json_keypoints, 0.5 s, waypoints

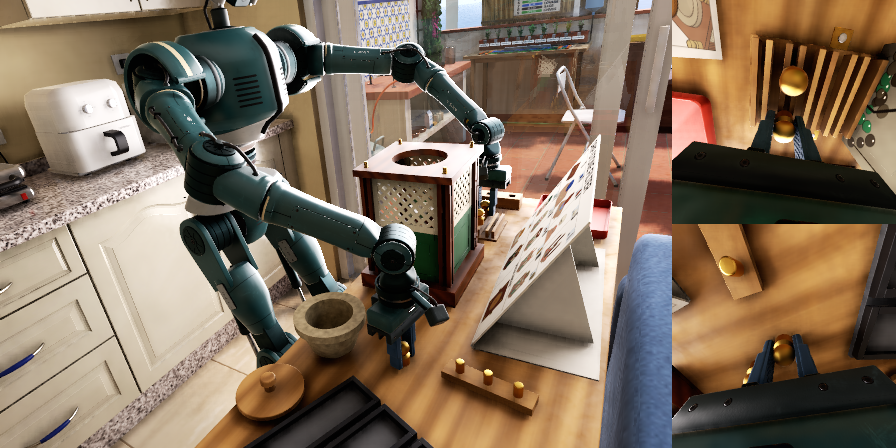R 572 -286 9, 0 1 -100, -19 -98 -1, 26. L 566 273 35, 0 0 -100, -100 9 0, 26. Base. Camera 826 -792 536, -52 74 -43, 85 52 -12
{"right": {"points": [572.6, -286.4, 129.3, 576.6, -263.1, 9.5, 567.9, -308.2, 9.2]}, "left": {"points": [566.0, 273.1, 154.6, 543.5, 275.0, 34.6, 588.9, 270.8, 34.7]}, "base": [0.0, 0.0, 0.000]}

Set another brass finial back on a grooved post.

{"right": {"points": [574.9, -255.0, 310.4, 575.2, -244.9, 190.4, 574.0, -264.9, 190.4]}, "left": {"points": [531.9, 242.3, 331.8, 521.7, 242.8, 211.8, 541.6, 241.1, 211.8]}}
